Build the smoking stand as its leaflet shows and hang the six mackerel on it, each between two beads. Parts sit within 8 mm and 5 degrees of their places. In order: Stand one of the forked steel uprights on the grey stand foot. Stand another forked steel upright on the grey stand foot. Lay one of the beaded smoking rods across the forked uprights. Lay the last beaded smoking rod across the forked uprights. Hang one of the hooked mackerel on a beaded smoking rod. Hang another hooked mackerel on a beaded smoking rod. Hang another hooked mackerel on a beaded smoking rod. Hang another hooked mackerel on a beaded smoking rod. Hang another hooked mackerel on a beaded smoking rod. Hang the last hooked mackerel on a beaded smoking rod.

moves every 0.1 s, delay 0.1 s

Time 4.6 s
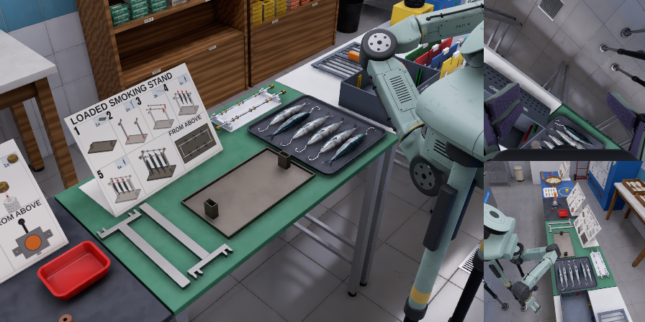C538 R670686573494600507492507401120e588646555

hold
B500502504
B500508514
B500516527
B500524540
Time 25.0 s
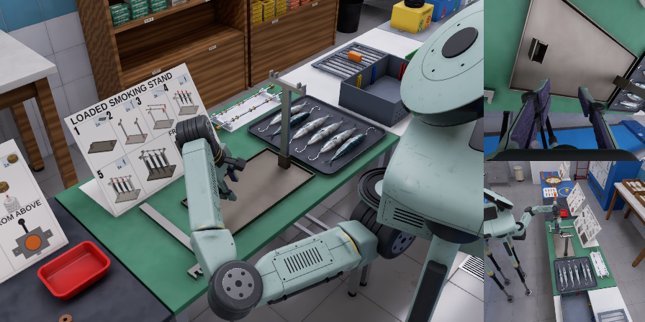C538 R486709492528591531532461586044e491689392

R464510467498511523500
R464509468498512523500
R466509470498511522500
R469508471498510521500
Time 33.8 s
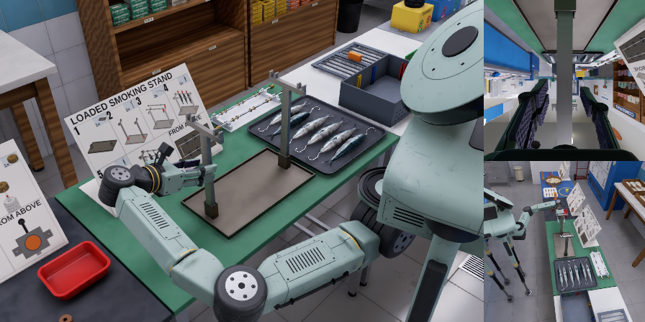C538 R469691489568534566430500572050e493688389

R495497495
R491495490
R487492483499500501500
R489489478497500503480
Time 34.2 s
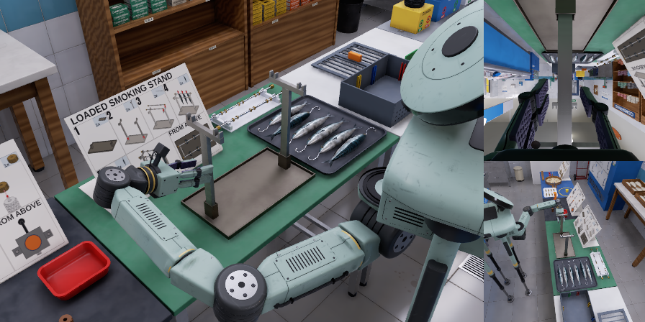C538 R466689485567534565430500572050e493688389

R503489477493500508500e509476488
R518491477488501512500
R526494479485501515500
R527495480485501518500
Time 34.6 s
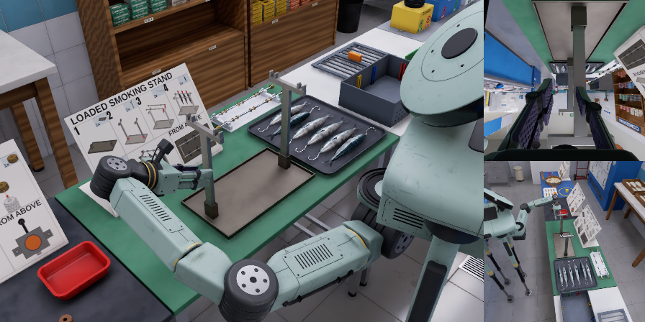C538 R469685475562551560431500572032e497679384

R523497482485502519500
R516498485485503519500e521463491
R509500487485504520500
R504501489486504520500
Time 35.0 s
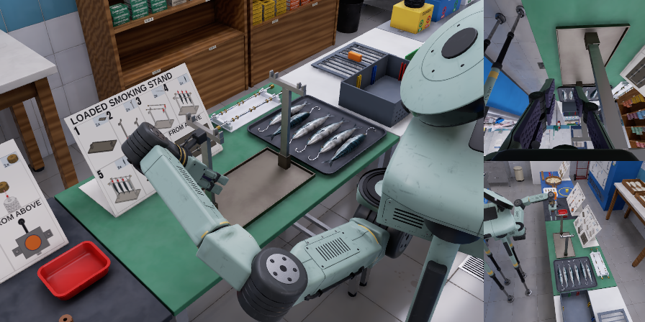C538 R478684468544579543433497574030e507664377

R499501491488504520500
R495502492488504521500e509483500
R492502493489504521500e504492500
R488502494490504522500e504493501
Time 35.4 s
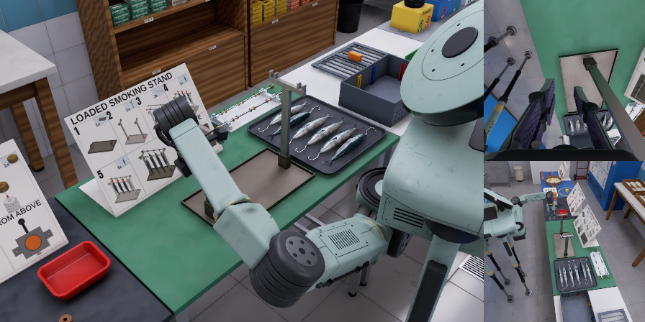C538 R478685464522594527439492579030e513653376

R486501495490504522500e501498501
R484499496491505523500e500499501
R482498497492504523500e504495499
R481496497493503523500e503498498
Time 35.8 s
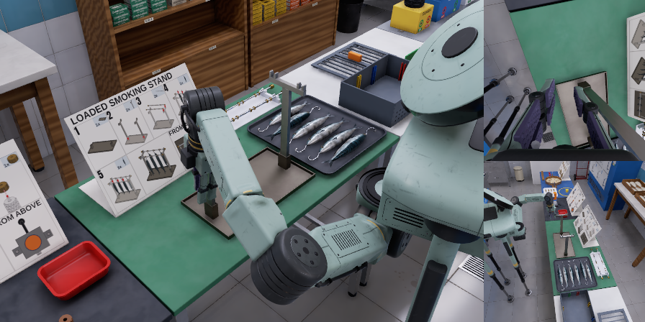C538 R471685462487599511449484585030e514652376

R481491497495502524500e501505496
R482484497498500523500e506503492
R488473496503495521500e514496490
R496463496509490517500e510500491
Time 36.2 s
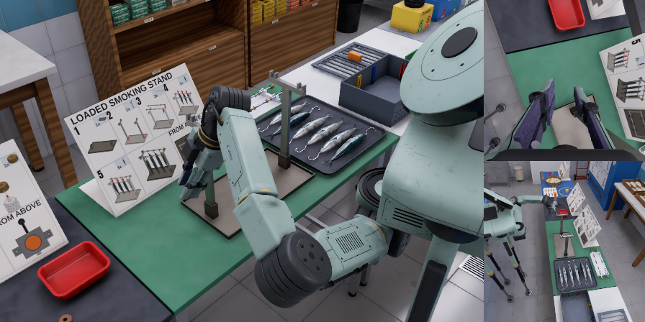C538 R463680461454589506458472586030e515652375

R506457495513486510500e503504495
R513453495515484504500e503498499
R519454495515483498500e500493504
R522455495515482496500e497491508
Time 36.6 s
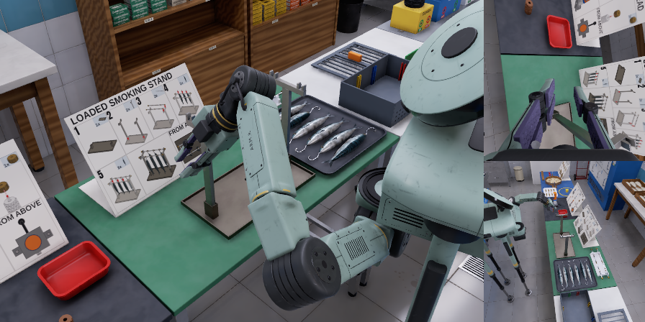C538 R466660458441580511446451568030e519652372

R518464496512485495500e493494510
R514475497509489495500e491497511
R507488499504494497500e493499507
R502496500
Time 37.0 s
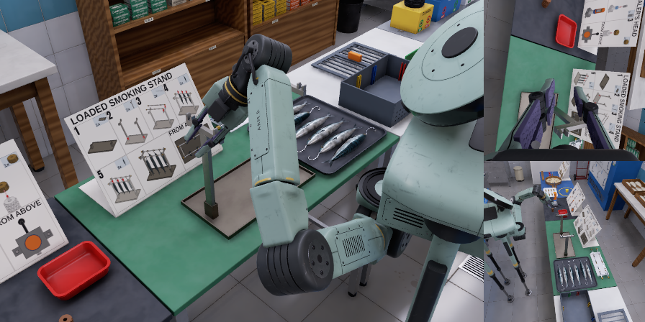C538 R474646457444582513431445547030e516649376

hold
hold
hold
Re492506503
Re487510506
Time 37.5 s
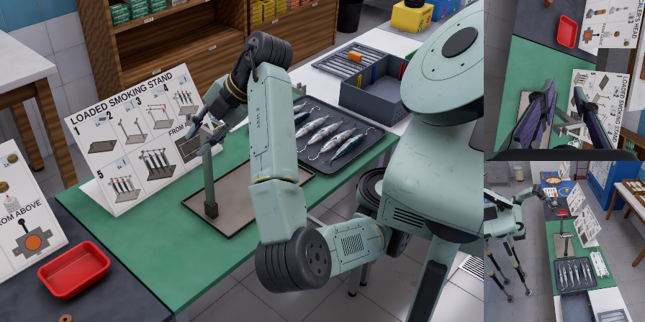C538 R474646457444582512430446547030e516649377

hold
hold
hold
hold
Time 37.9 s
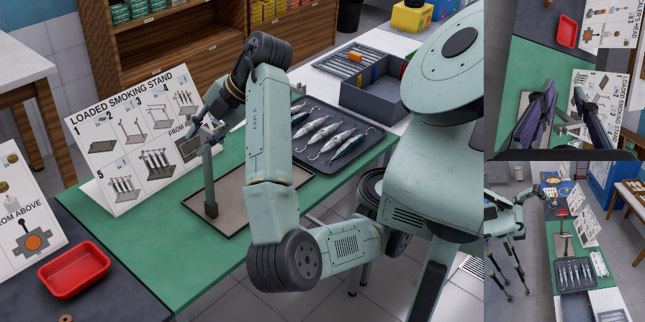C538 R474646457444582512431446547030e512652378

B500498500
B500496500
B500493500
B500491500
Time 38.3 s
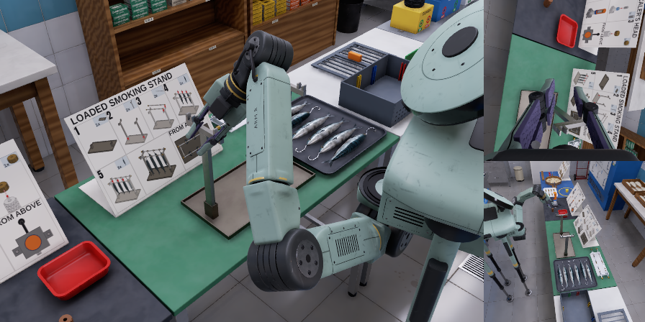C538 R474646458444582512430446547030e513651379

B500489500
B500486500
B499484500
B499482500
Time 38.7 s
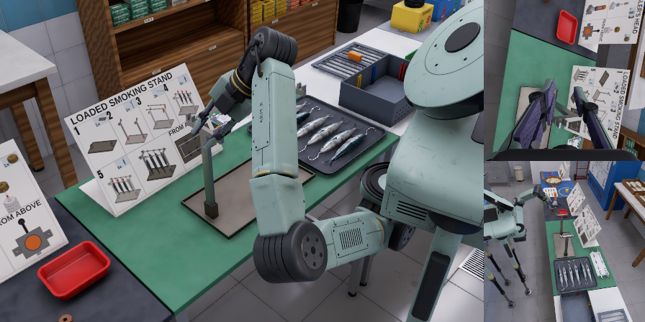C538 R477646462444582512430446547030e515651383

B499480500
B500477500
B500475500
B500473500
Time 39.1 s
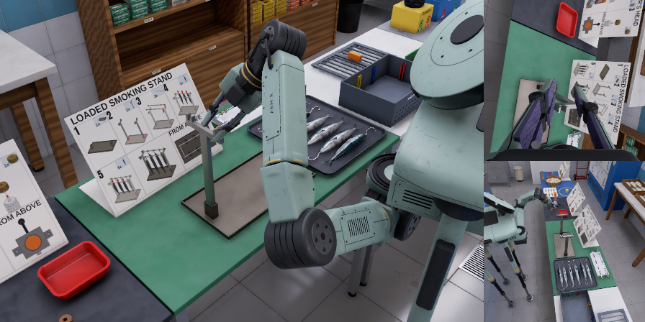C538 R482646470444582512430446547030e520651390

B499471501
B499470501
B499468500
B499466500
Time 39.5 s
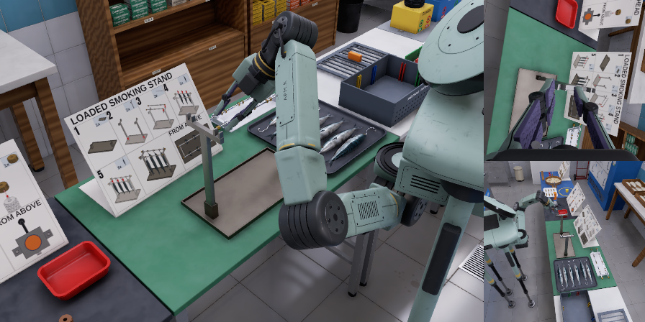C538 R488646479444582512430446547030e526651401

B499464500
B500463500
B500462500
B499461500
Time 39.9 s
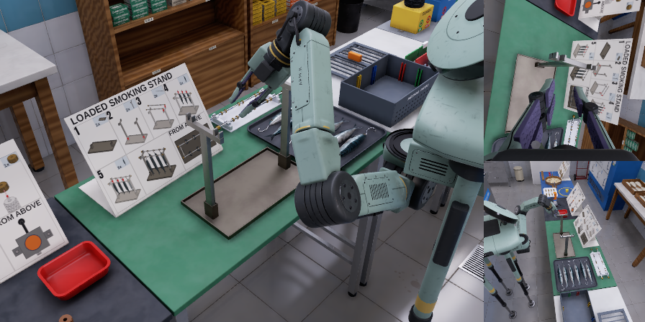C538 R497646494444582512430446547030e534651414

B499459500
B499458500
B499457501
B499456501
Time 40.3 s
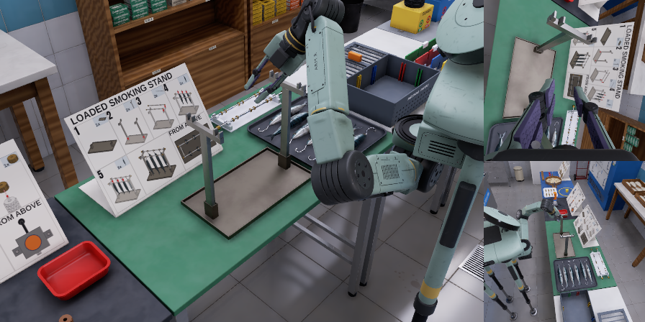C538 R505646508444582512430446547030e544651429

B499456500
B499454500
B499455500
B499454500
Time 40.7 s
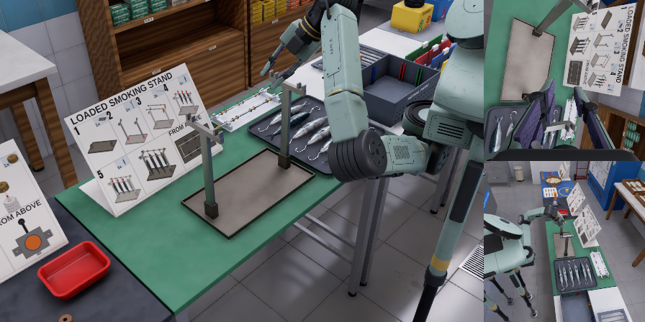C538 R516646526444582512430446547030e554651445

B499454500
B499453500
B499453501
B499454501
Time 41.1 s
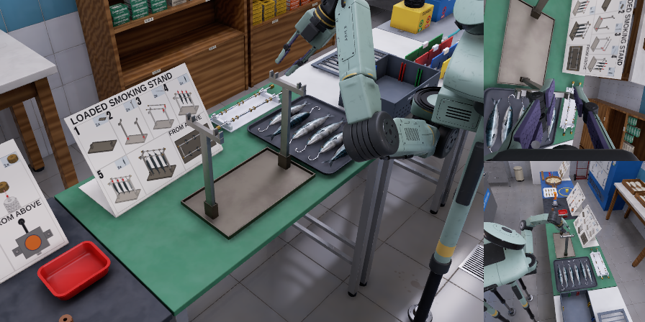C538 R526646541444582512430446547030e564651463

B499455500
B499455500
B499455500
B499456500
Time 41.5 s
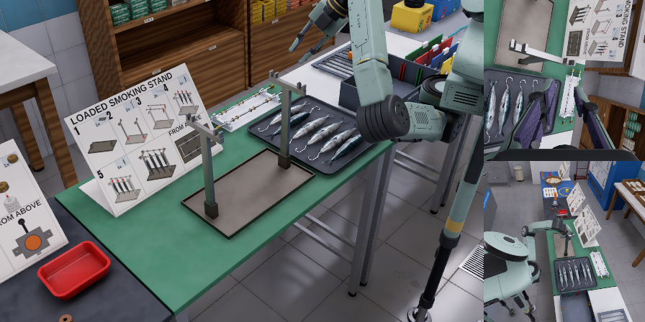C538 R537646560444582512430446547030e575651479

B499458500
B499458500
B499459500
B499460500
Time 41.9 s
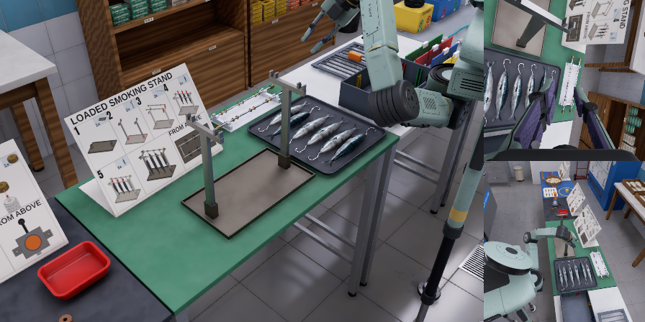C538 R547646576444582512430446547030e585651496

B499462501
B499462501
B500464500
B500466500
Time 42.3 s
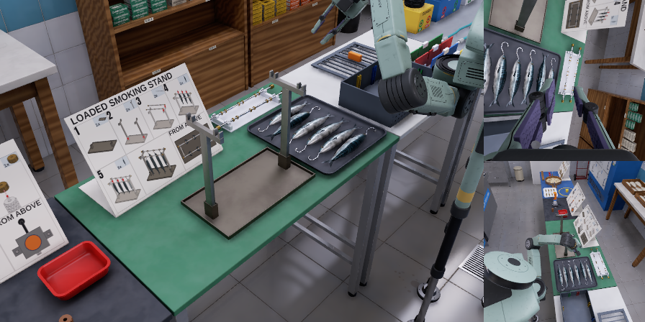C538 R556646590444582512430446547030e594651510

B499468500
B499470500
B499472500
B499473500
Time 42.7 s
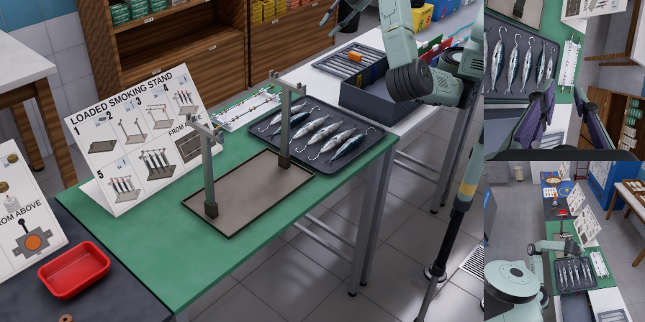C538 R563646602444582512430446547030e601651522

B500475500
B500477500
B500479500
B499481501
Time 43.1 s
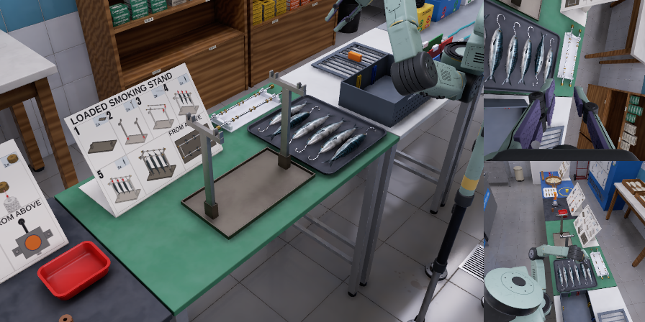C538 R568646611444582512430446547030e607651532

B499484501
B500486500
B500489500
B500491500
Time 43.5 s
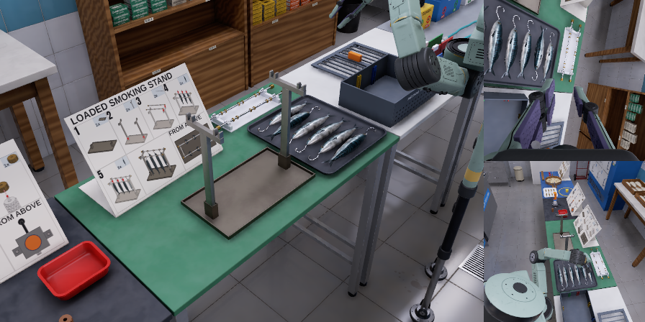C538 R572646617444582512430446546030e611651538

B500493500
B500495500
hold
hold
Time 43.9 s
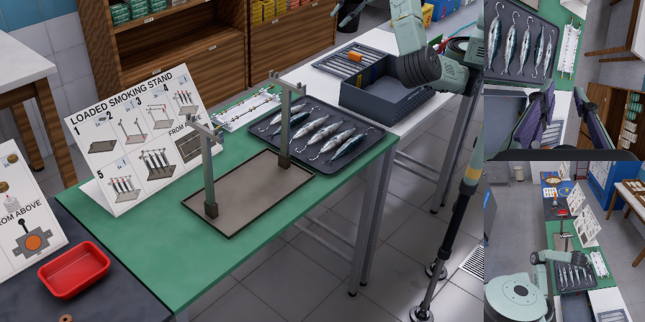C538 R573646619444582512430446546030e612651541

hold
R492509501499501499500e508496495
R483520503498501498500e507498494
R472532505497502497500e496508499
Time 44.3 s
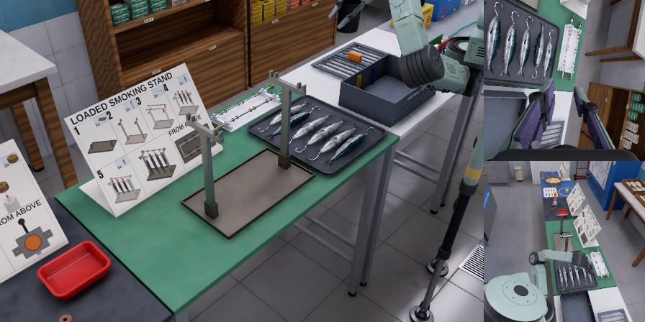C538 R572648619445582512430446547030e614651540

R464542506496503497500e486517503
R460548507495503497500
R460548507495503496500
R460548507495503496500
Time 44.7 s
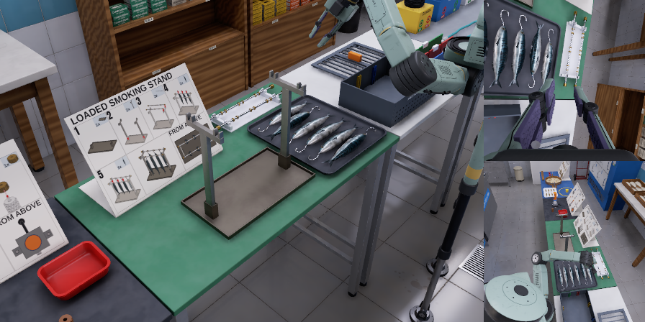C538 R556667622450586508429454553030e609656541

R460548507495503497500
R460548508495503497500
R460547508495503497500
R461547507494503497500
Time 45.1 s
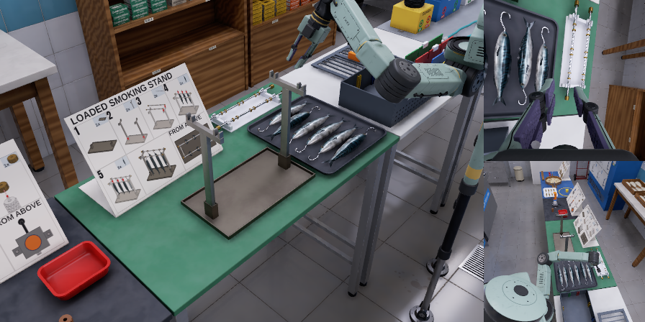C538 R538688625456590503429463560030e601664546

R462547507493504496500
R461549507492505495500e479518527
R463547506492505495500e481519527
R473538503495503497500e487516519
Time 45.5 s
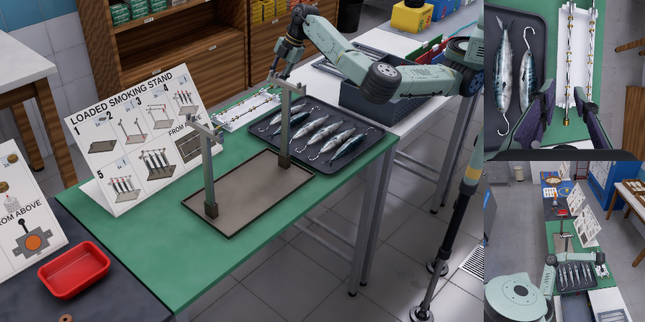C538 R521709628463593495430476567030e593671555

R483528500497501499500
R492515499
R497505501
hold
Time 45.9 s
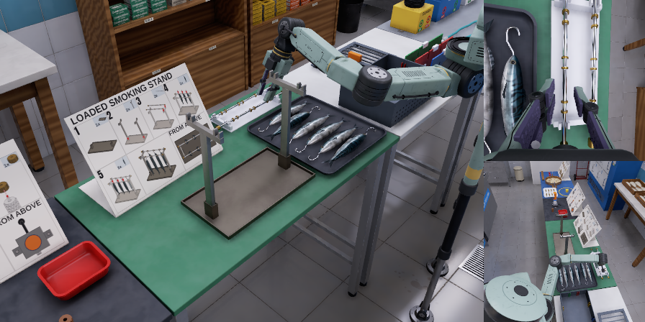C538 R515719628465593492431480570030e589676561

R500500500
hold
R499505499
R497512499500501500500
R494519499
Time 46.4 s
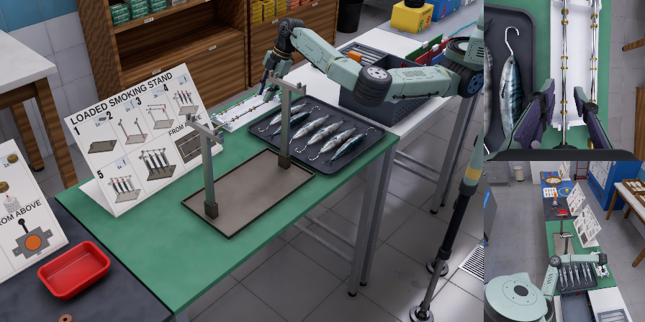C538 R515719628464593492431480570030e589677561

R492521499
R494518499
R495512499
R497505499
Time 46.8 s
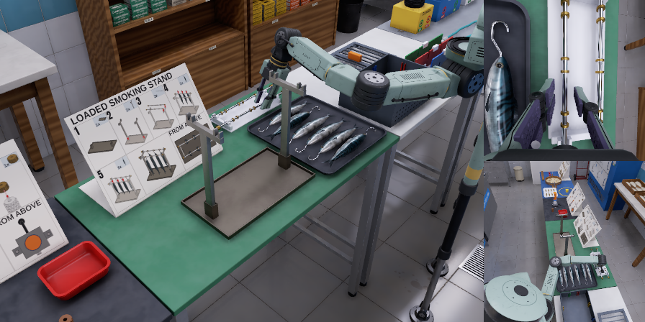C538 R512728628465593492432480570030e588680561

hold
hold
R500503500500500501470
hold
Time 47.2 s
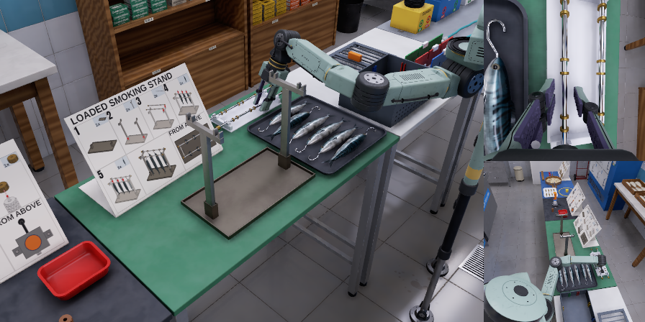C538 R511728628464593492432480570030e588681561

hold
R499502500
hold
hold
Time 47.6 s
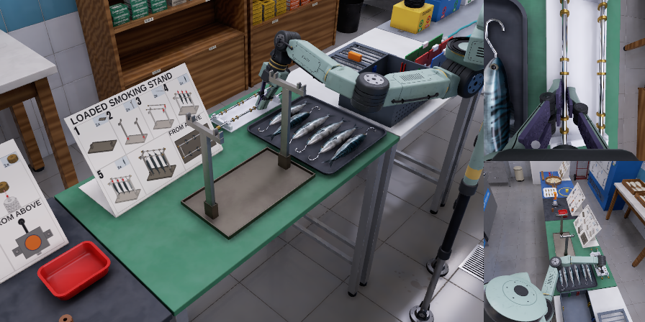C538 R511729628464593492432479570007e588681561

hold
hold
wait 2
R500493500
R500485499
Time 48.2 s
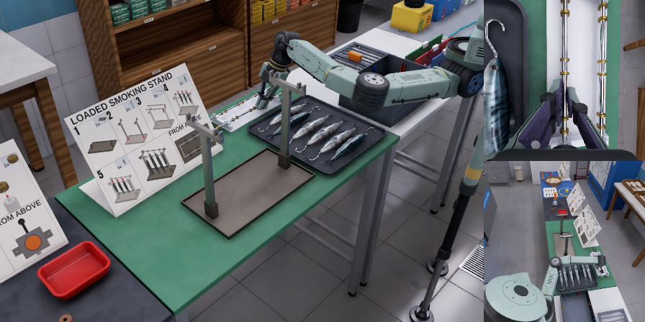C538 R511729628464593492432479570007e588681561

R502473496
R505464490501499501500
R507457478502498502500
R507453466503497503500e517484474
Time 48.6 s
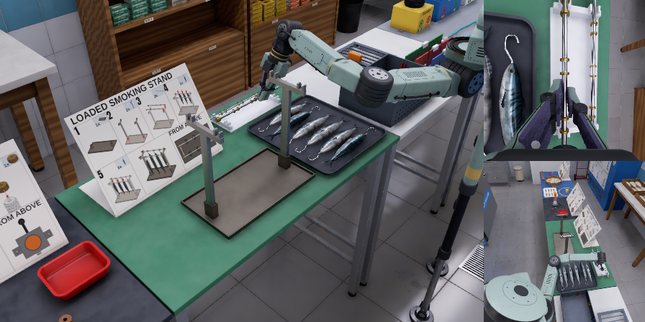C538 R512719626463593493432478570007e590676559

R503452462504498504500e519488472
R497452461504499506500
R491452460505500506500
R488454460506501506500
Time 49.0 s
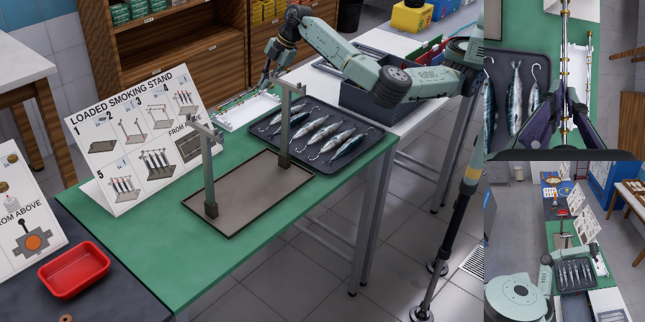C538 R513696608457590499432468566007e598670548

R485455459506501507500
R484455459506501507500
R483456458506501507500
R483458456506501508500
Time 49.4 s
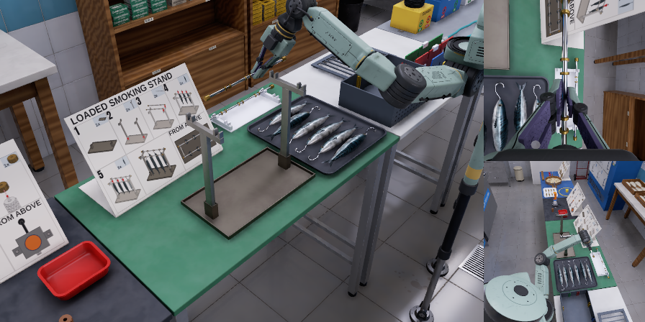C538 R507676590449586508437456564007e604666541

R483460454507501508500
R485462452507501508500
R487466451506501507500
R489469446506500507500
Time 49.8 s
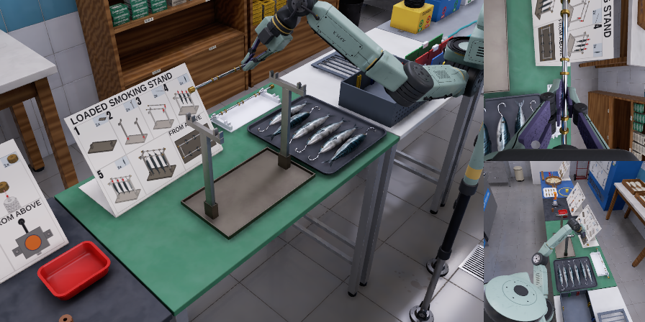C538 R500661573442579517443444560007e608663539

R494475443506499507500
R499482441506498507500
R504492445505498506500
R506501452504498504500
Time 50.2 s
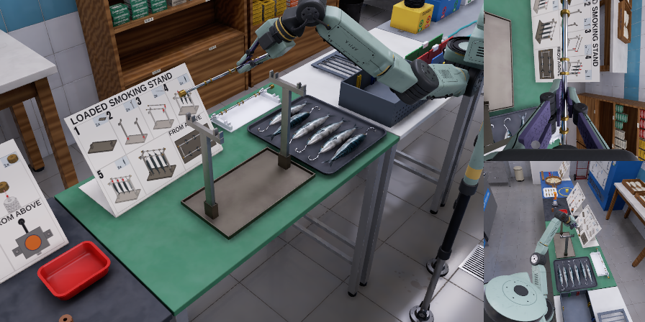C538 R498650545434570525449433553007e610660537

R504509471502498502500
R501513489
R500510498
R500503500500500501500
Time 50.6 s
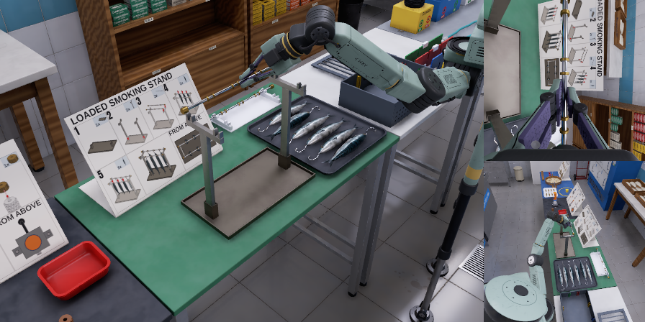C538 R499654534431568526450430550007e614664532

R501500500
hold
hold
R500502500
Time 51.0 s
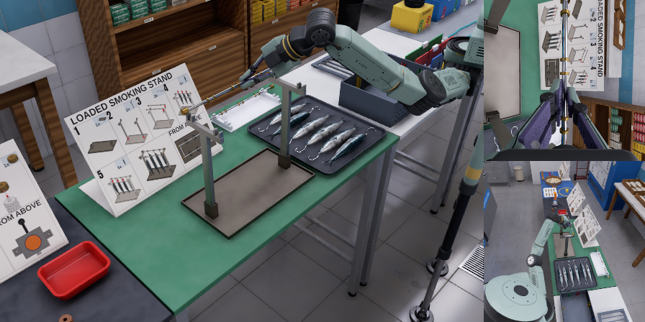C538 R499654534431567526450429550007e614665531

R500504501
R500508500
R501510501
R501511500
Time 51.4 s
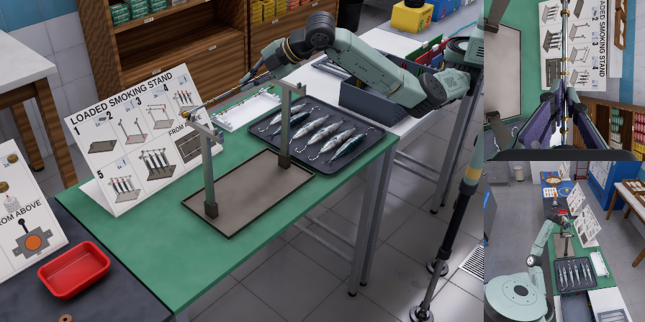C538 R499656534431567526450429550007e615667531

R500510500
R500508500e499509498
R500505500
R500502500
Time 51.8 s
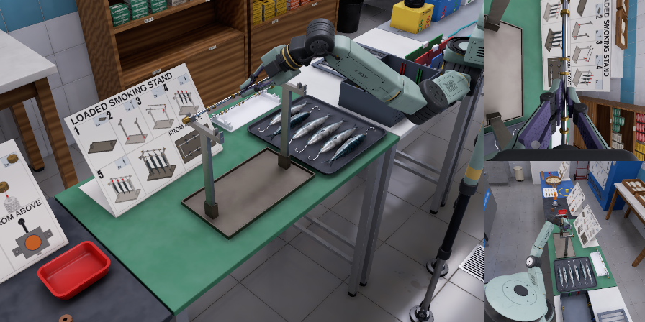C538 R500661535431567526450429550007e616671529

hold
hold
R500501500500500500523
hold
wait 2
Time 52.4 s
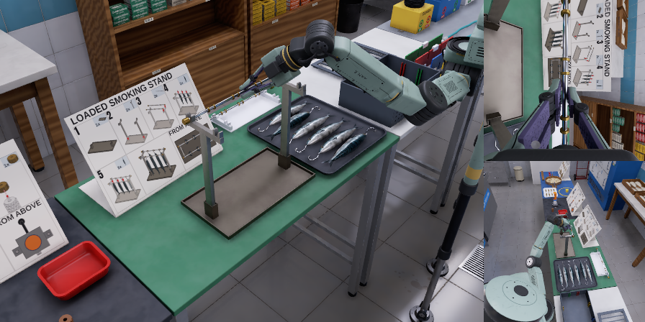C538 R499661535431567526450429550012e616672529

hold
hold
R502496499
R505490498
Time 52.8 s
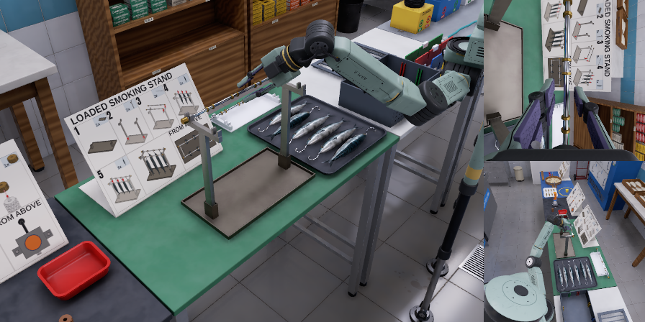C538 R499662534431567526450429550030e616672529

R510481497
R514473496
R512468506499499499500
R505467525498499497500
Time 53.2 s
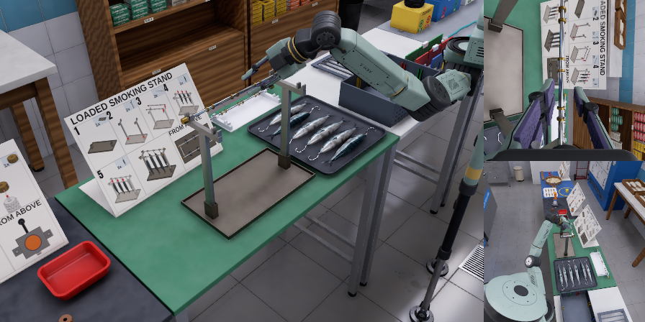C538 R503656534431567526450429550030e617667529

R498478544496500495500
R496496555495500494500
R496514556495500494500
R497524554495500494500
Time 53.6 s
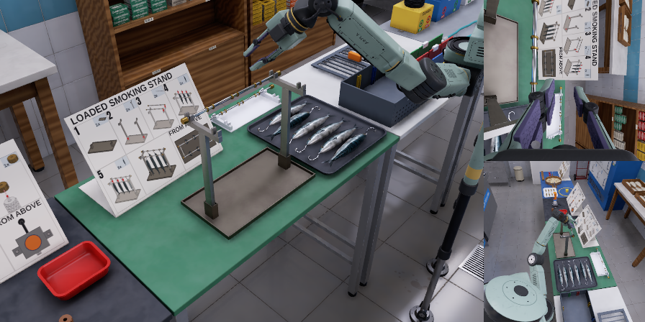C538 R504645550435573522445435553030e613658535

R498530553494500494500
R499532552494501494500
R499534550495501493500
R499536549495501493500
